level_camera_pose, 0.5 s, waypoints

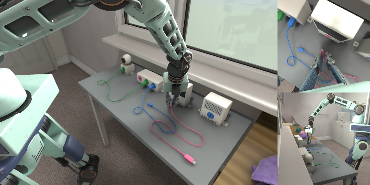R 132 522 573, 1 98 21, 100 0 -5, 12. Base. Camera 578, -3 61 79, 100 5 0
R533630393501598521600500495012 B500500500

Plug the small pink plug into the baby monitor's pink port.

R532630397508598519591500459000
